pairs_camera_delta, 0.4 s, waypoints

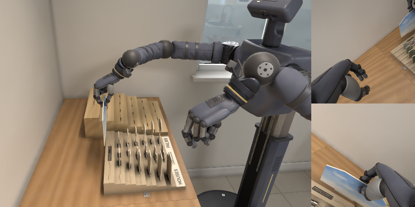R -219 -1 1010, -11 89 44, -98 -3 -18, 0, tips 15 39 124, 23 52 125, 7 52 125, -10 42 56, -22 42 51. L 112 94 601, -6 89 45, 99 -2 15, 19, tips 15 -30 124, 24 -64 125, 7 -64 125, -10 -40 66, -21 -39 60. Base. Camera 1549, 6 -89 -45

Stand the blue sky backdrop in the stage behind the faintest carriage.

R: position x=+27 y=+60 z=-47 rotation rx=-0.1 ry=-0.4 rz=+0.8 thumb thumb_x=+2 thumb_y=+16 thumb_z=-6 index index_x=-2 index_y=-8 index_z=-3 middle middle_x=-1 middle_y=-7 middle_z=-4 ring ring_x=+0 ring_y=+0 ring_z=+1 little little_x=+0 little_y=+0 little_z=+0 | L: position x=+0 y=+0 z=+0 thumb thumb_x=+0 thumb_y=+0 thumb_z=+0 index index_x=+0 index_y=+1 index_z=+0 middle middle_x=+0 middle_y=+0 middle_z=+0 little little_x=-1 little_y=+0 little_z=+0 | base forward=+0 left=+0 turn_left=+0.0
